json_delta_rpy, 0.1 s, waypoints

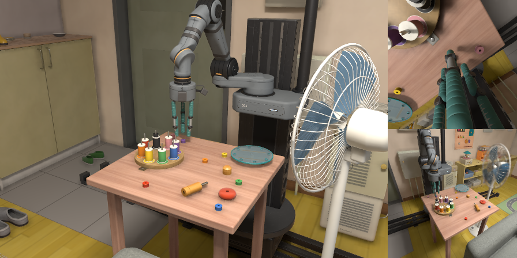R 446 -170 47, 1 0 -100, 0 -100 0, 39. Base. Camera 1534 492 550, -81 -46 -36, -49 87 0

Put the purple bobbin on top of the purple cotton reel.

{"arm": {"position": {"x": -1.7, "y": 1.3, "z": -7.0}, "rotation": {"roll": 0.1, "pitch": 0.2, "yaw": 0.1}}, "base": {"forward": 0.0, "left": 0.3, "turn_left": 0.0}}
